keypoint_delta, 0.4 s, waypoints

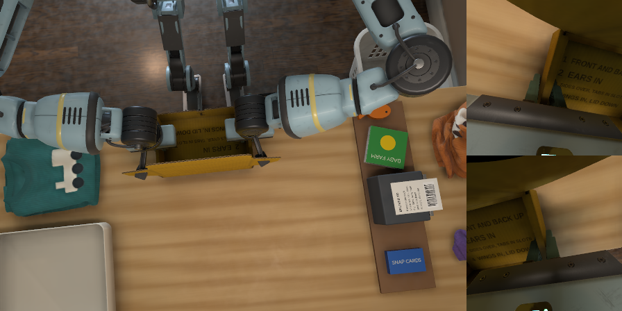R -187 910 160, 0 100 -2, -99 0 -10, 9. L 41 919 187, 1 100 -2, -99 1 -11, 19. Base. Camera 942, 0 99 15, 100 0 0

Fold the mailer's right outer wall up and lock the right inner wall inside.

R500505500496500500505500500 L493510544494500495505500497 B500500500
